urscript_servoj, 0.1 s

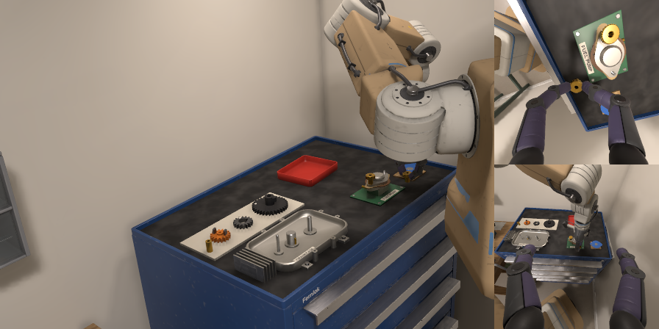R joints 156 9 -106 137 -34 -21 -90, 314 56 324, 57 65 -50, 75 -66 0, 126, tips 0 -74 146, 0 74 147. L joints 112 11 -126 81 -61 26 8, 454 185 63, 0 0 -100, 87 48 0, 15, tips 0 15 146, 0 -16 146. Torso joints 589. Base. Camera -777 462 634, 92 6 -39, 3 -99 -10
servoj([2.7266, 0.1630, -1.8480, 2.3900, -0.5995, -0.3592, -1.5700]) # right
rq_move(0) # right
set_thumb([0.000, -0.074, 0.146]) # right
set_index([0.000, 0.074, 0.147]) # right
servoj([1.9625, 0.1930, -2.2075, 1.4092, -1.0708, 0.4585, 0.1467]) # left
rq_move(225) # left
set_thumb([0.000, 0.015, 0.146]) # left
set_index([0.000, -0.016, 0.146]) # left
set_torso([0.589])
set_base([0.000, 0.000, 0.0000])

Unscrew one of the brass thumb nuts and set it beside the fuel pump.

servoj([1.9498, 0.1878, -2.2255, 1.4368, -1.0345, 0.4323, -0.2715]) # left
rq_move(254) # left
set_thumb([0.000, 0.003, 0.140]) # left
set_index([0.000, 0.002, 0.138]) # left
set_base([0.000, 0.000, -0.0002])
